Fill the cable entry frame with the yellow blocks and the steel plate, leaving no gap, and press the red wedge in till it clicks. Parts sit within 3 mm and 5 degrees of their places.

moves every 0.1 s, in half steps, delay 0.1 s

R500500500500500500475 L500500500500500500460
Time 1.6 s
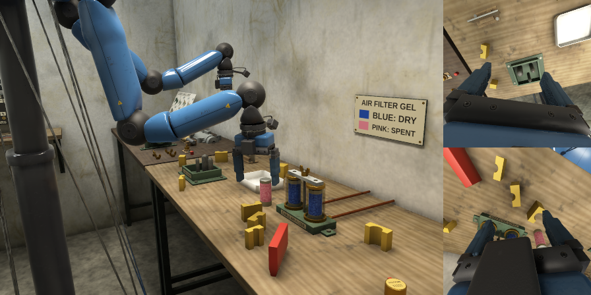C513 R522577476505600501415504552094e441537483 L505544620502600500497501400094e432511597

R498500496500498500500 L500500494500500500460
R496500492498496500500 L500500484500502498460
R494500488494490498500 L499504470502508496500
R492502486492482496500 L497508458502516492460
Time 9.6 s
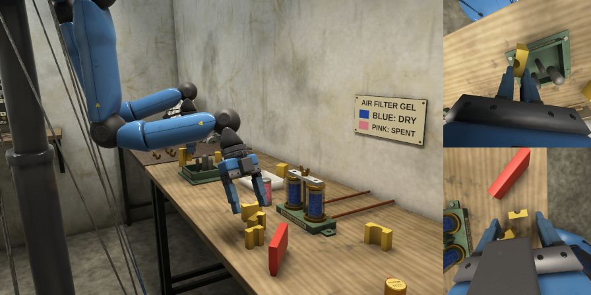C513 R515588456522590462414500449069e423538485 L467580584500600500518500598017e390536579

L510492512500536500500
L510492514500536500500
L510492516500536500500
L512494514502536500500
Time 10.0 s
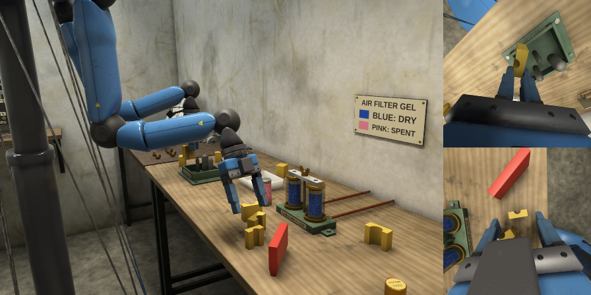C513 R515588456522590462414500449069e423538485 L470578587500600499541501591017e392535580

L512494514502536498500
L510496514500536498500
L510496514500536500500
L512496514500538500500
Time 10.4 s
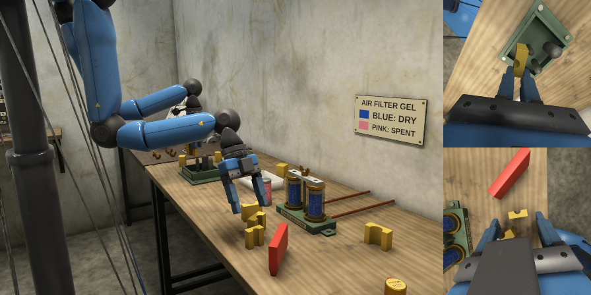C513 R515588456522590462414500449069e423538485 L472577590500600500565500576017e394535580

L512498514500536500500
L510500514500534500500
L510500514500532500500
L508504512500526500500
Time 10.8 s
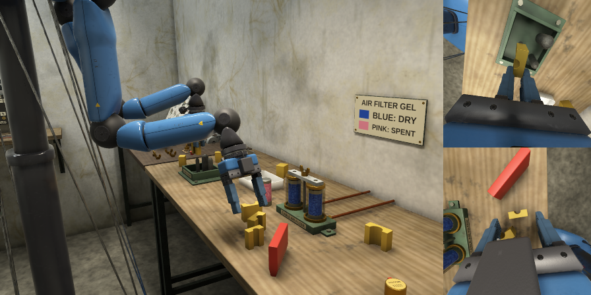C513 R515588456522590462414500449069e423538485 L474577593500600500583500555017e397534582

L508508510500520500500
L504512506500512500500
L500514502
hold
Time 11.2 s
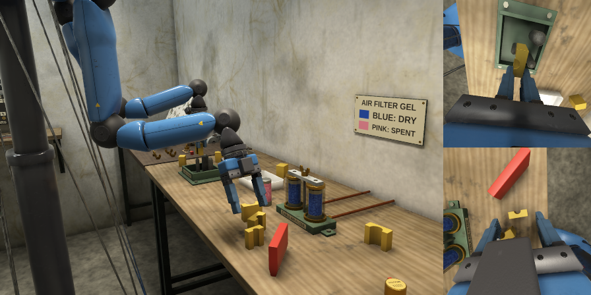C513 R515588456522590462414500449069e423538485 L476579596500600499591500541017e398533582

hold
hold
hold
R500512498 L500506498502502500500
R502526496 L500512498
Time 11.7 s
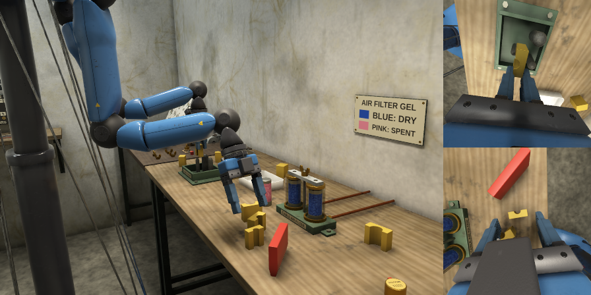C513 R515588456522590462414500449069e423538485 L476580596500600500591500542017e398533582

R504536492 L500518498
R504540492 L500522498
R504538494 L498524498
R502532496 L496526498
